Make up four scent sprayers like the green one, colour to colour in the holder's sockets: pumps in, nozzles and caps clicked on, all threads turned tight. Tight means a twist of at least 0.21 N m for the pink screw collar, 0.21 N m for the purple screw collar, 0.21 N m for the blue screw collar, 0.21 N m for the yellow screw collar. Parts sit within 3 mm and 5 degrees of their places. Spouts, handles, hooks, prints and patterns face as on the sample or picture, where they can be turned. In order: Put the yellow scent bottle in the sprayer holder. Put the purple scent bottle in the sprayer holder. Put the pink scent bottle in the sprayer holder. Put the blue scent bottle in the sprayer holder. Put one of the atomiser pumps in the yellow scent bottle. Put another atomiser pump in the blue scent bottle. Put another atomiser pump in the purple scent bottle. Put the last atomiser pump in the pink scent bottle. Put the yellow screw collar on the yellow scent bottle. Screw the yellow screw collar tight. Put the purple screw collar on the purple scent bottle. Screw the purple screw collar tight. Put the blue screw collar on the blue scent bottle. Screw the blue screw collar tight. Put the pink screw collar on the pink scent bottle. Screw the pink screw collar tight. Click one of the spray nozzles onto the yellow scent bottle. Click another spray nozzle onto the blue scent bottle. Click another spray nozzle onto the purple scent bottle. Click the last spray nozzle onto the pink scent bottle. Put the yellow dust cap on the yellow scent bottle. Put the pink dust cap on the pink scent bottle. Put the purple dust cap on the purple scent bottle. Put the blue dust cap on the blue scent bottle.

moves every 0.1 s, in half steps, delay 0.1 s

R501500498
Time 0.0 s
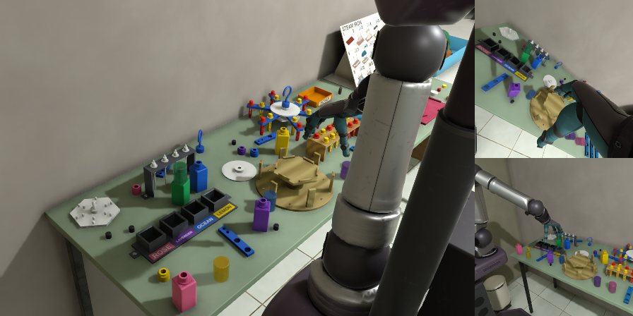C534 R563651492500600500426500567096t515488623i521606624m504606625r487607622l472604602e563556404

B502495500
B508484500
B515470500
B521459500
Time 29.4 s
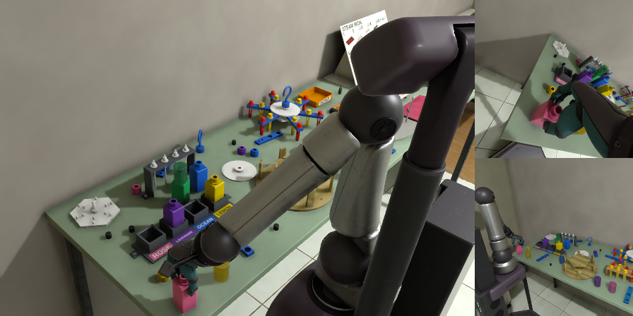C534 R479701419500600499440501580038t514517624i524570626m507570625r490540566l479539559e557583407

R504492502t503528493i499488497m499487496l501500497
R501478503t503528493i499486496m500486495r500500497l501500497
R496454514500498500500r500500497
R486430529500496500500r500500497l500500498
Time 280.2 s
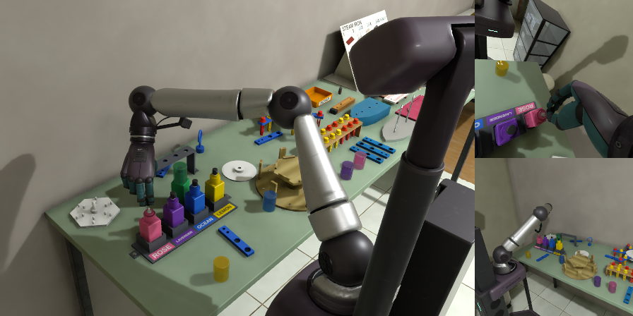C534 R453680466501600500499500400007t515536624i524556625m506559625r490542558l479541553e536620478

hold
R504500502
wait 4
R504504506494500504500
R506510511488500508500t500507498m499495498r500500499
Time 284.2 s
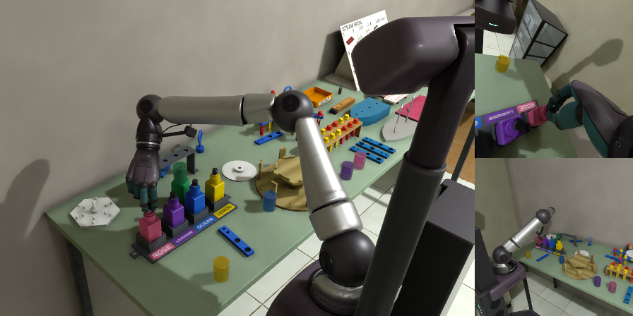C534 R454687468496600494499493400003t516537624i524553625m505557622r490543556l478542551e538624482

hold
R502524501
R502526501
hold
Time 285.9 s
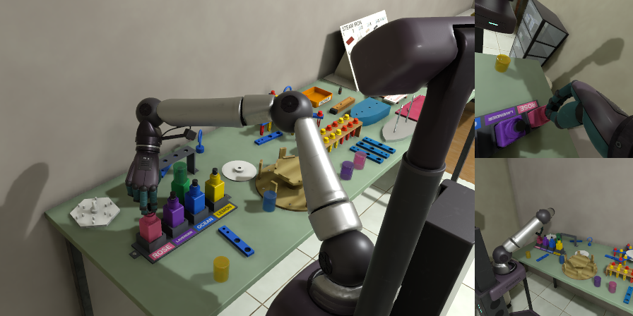C534 R454688467497600494499494400003t520539624i525552624m505560625r490543556l478542551e538624482

Rt498491500i501511500m500508500r500499502l500499501
Rt497490500i501513500m501509500r500498504l500498504
Rt497493500i499510501m501504500l500499503
R501496498i499504501m501498500r500497504l501499505
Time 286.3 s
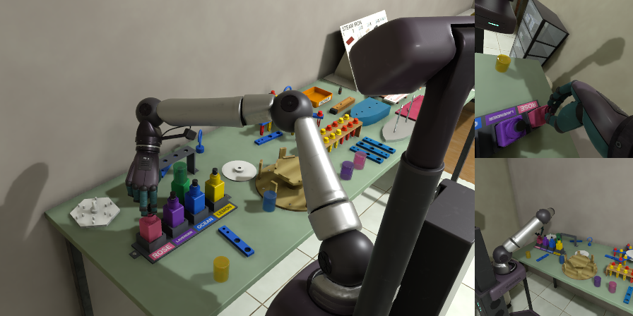C534 R454688467497600494499494400023t517529624i525565624m506569625r490541560l478540554e538624482

R499490497503500499500t498499501r500499505l501499504
R497480497505500498500l501499504
R498468495508500497500r500501503l500500502
R498462495510500498500l500500501
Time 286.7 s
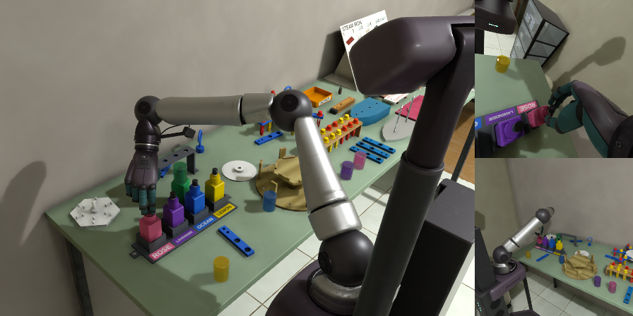C534 R454685467499600497499497400022t515528625i524565625m506565625r490540565l479539559e537623481

R499466497508500497500r500500501l500500501
R501474498
hold
R503492499
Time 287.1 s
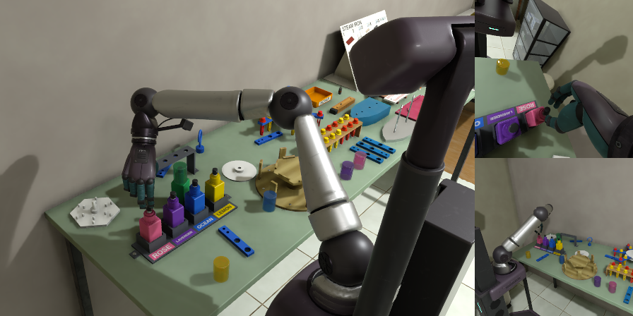C534 R454681467500600500499500400022t515528625i524565625m506565625r490540566l479539560e536620479

hold
hold
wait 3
R505500498503516508500
R509500495508534516500
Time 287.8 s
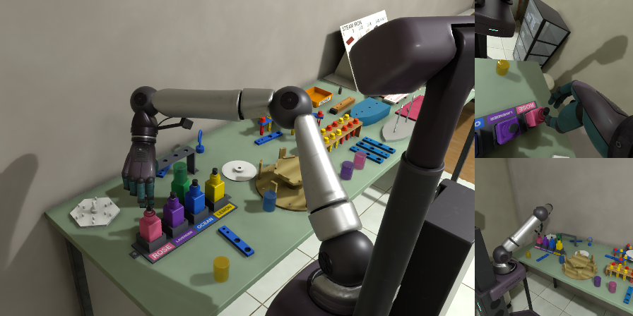C534 R454681467500600500498500400022t515528625i524565625m506565625r490540566l479539560e537619479

R516498492510562532500e616436486
R522498490509584545500
R527498487505600556500
R527500487501602561500
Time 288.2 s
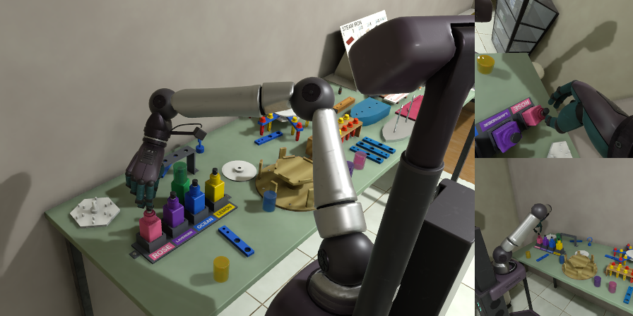C534 R455681466483598508465501406022t515528625i524565625m506565625r490540566l479539560e558608474

R526502489496588557500
R520504493494568545500
R514502497495542528500
hold
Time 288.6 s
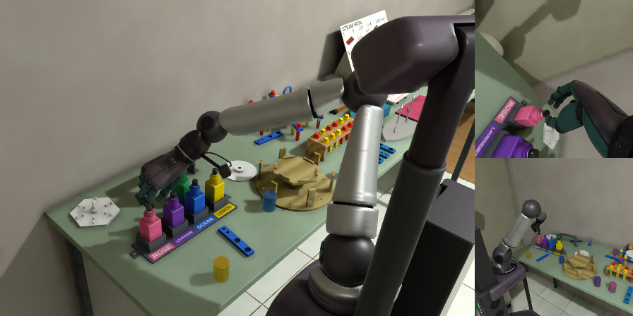C534 R457681465461590520427482434022t515528625i524565625m506565625r490540566l479539560e577603468

R504500500500508506500
hold
hold
hold
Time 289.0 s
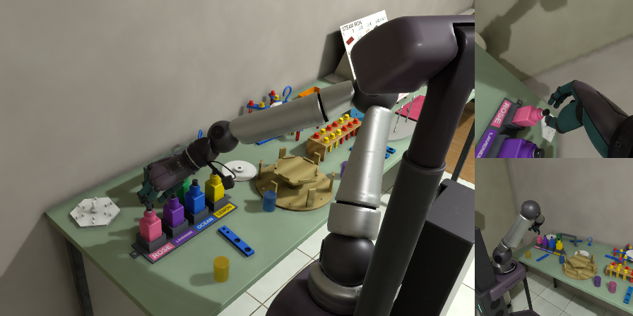C534 R458681465459589521425480437022t515528625i524565625m506565625r490540566l479539560e578603468

R501498498
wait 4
R501500498
hold
hold
hold
R498504499
R493512501
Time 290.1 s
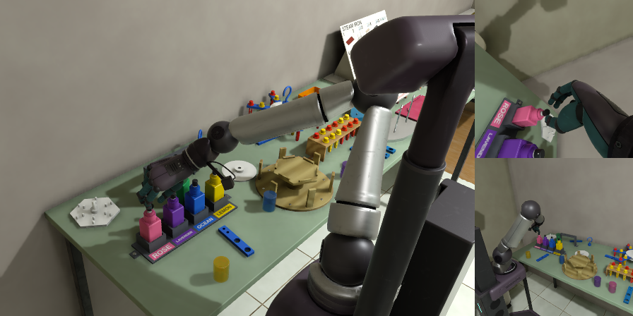C534 R457681465459589521425480437022t515528625i524565625m506565625r490540566l479539560e578603468

R490518502
R490522504
R495518502
R497514501
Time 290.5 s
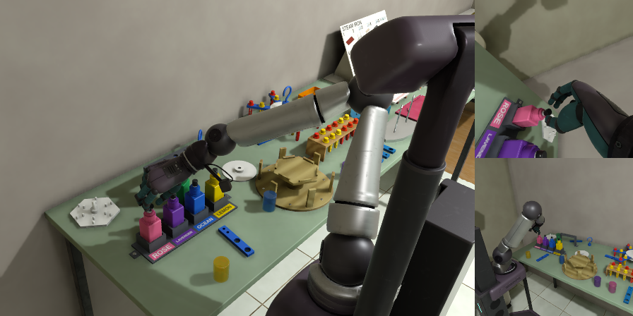C534 R456684465459589521425480437022t515528625i524565625m506565625r490540566l479539560e575605471

hold
hold
hold
hold
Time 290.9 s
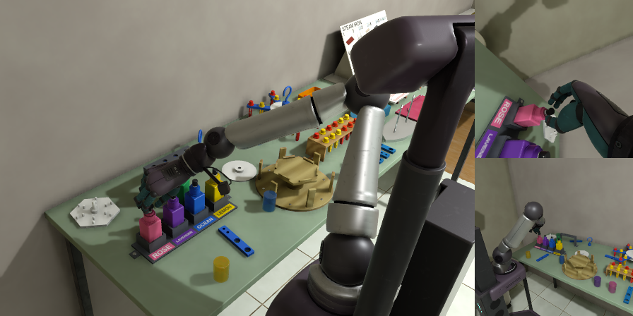C534 R455685465459589521425480437022t515528625i524565625m506565625r490540566l479539560e575606471

Rt500506500i500496501m500496501
hold
Rt500506500i500495500m500496500
Rt500505500i500493500m500494500
Rt500505500i500493500m500494500
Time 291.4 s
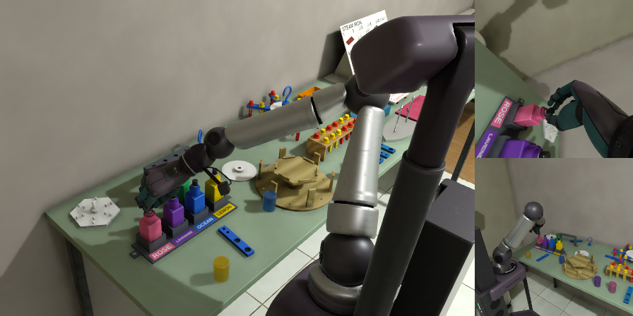C534 R455685465459589521425480437011t515534625i524560626m506561625r490540566l479539560e575606471

Rt500501500i500493500m500497500
Rt500503499i499494499
Rt500508497i499497498m500497498l500500499
Rt501512496i499497498m500495498r500500497l500500497
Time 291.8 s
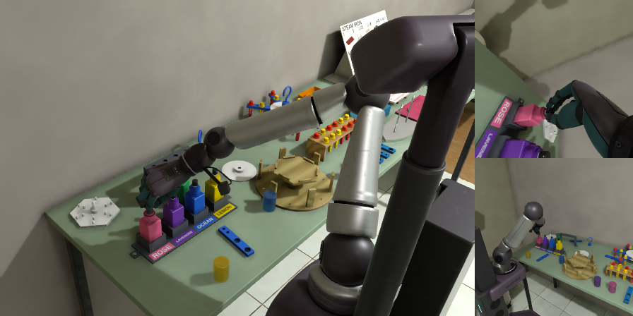C534 R455685465459589521425480437008t515534625i524555626m506559626r490540566l479539560e575606471

R503498499497500501500t501509498i499499499m500497499l501500497
R503496499t500507498i499498499m500496498r500500497
R504494500496500498500t500508498i499497499r500500497l501501498
R503490499497496492500m500495498l500500498
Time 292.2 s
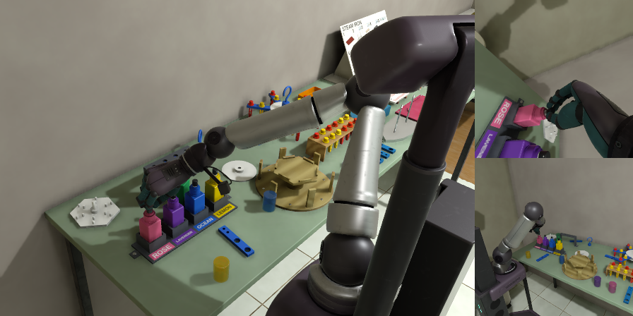C534 R456685465459589520425479437007t515536625i524556626m507559626r490540563l479539557e575606472

R500486500493490480500r500501497l500500498
R495482502488482467500l500500498
R489480506481474451500l500501498
R485480511478470443500r499501499
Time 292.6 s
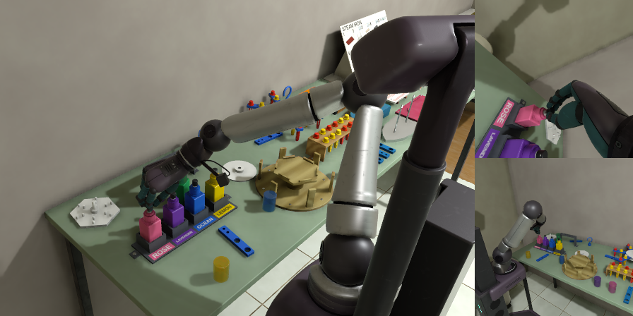C534 R455683466472595511428487432007t515536625i524556626m507559626r491541559l479540554e568603470

R485482511480470444500
R490486509484476454500i499496499m499494498r499501499l500501499
R496490505491484470500r500501499
hold
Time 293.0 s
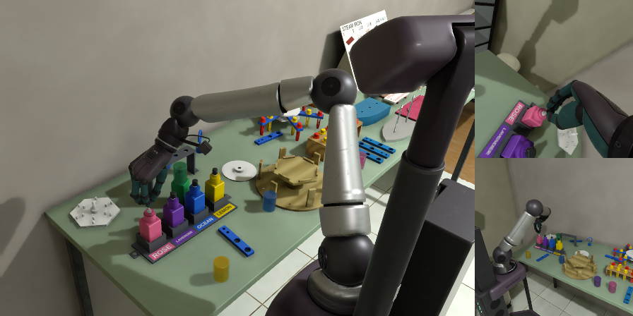C534 R454681467497600499436498423007t515535625i524556626m506559626r490542558l478541553e553607472

R502496501499498493500r500501499
hold
hold
hold
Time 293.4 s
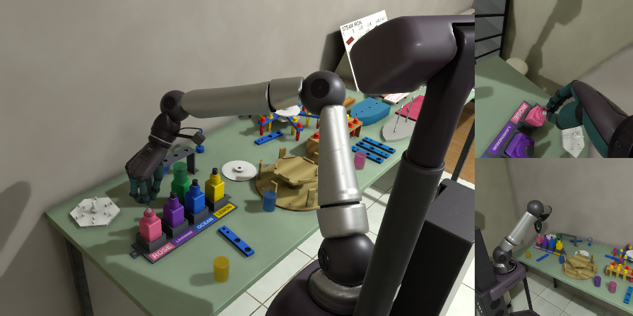C534 R454681467501600499437499422007t515535625i524555626m506559626r490542558l478541552e551607472

hold
R503506497497504507500
R503512497496510514500
R505516498
R503514497
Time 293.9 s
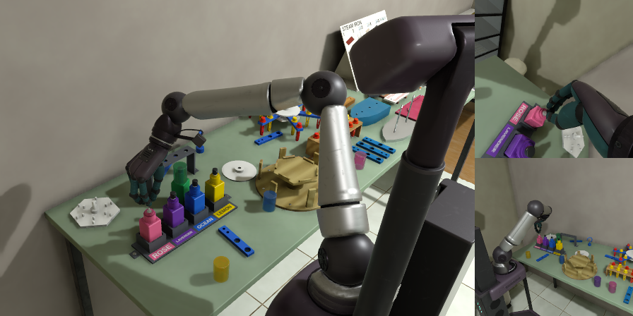C534 R454682467497600498435496424007t515535625i524555626m506559626r490542558l478541552e554607473

R503512499
R501510498
R503508499
hold
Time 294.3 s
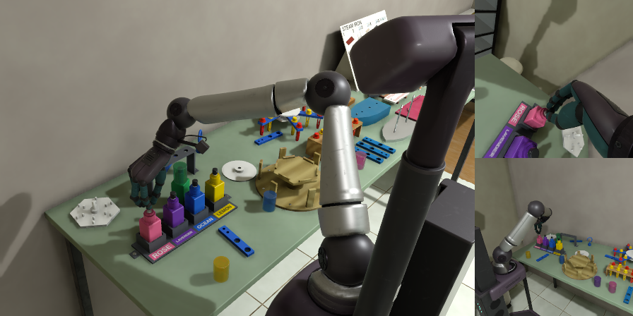C534 R454684467495600497434494425007t515535625i524555626m506559626r490542558l478541552e555608474

R503504499
hold
hold
Rt501516495i499494498m500492496
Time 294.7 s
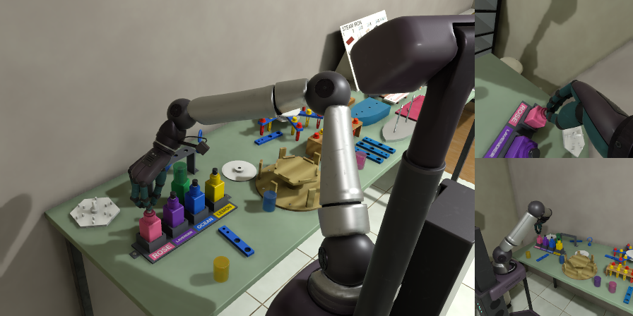C534 R454684467495600497434494425007t515535625i524555626m506558626r490542558l478541552e555608474

Rt503524490i498490496m499488494
R503504499t503528488i497488495m499486493
R503506499t503528488i497488495m499485493r500500499l500500499
R503510499
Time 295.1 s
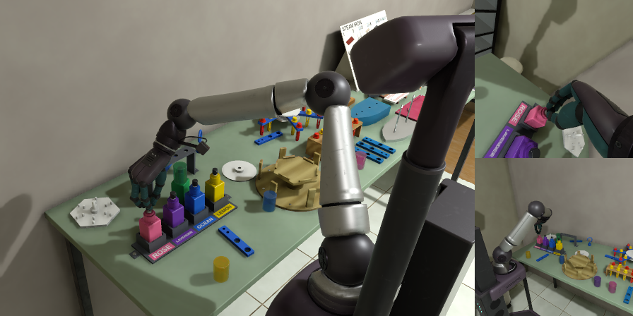C534 R454685467495600497434494425004t516538624i524555625m505558625r490542557l478541552e555608474

R503510499r500501499
R503510499
R503510499500500500500
hold
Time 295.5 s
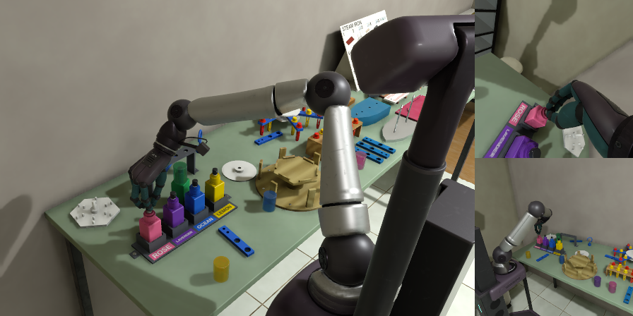C534 R454685467494600497434494425003t516538624i525554625m505558625r490543557l478541551e555608474

R503508499
hold
Rt501525489m500485492r500500499
R503510499
R504512502
R504516502
